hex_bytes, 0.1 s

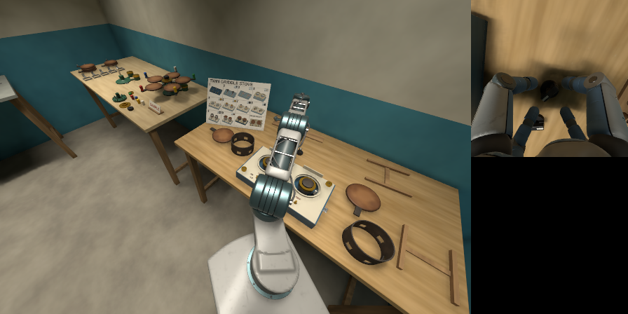R 318 671 744, -1 100 0, 92 0 40, 64, tips 0 -41 157, 42 0 157, 0 42 157, -41 0 158. Base. Head -19 48. Camera 717, 0 74 67, 100 0 0

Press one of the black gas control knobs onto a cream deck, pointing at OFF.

7FE80282C800800800BC18008188017F08008008007ED800814800801800800800800800
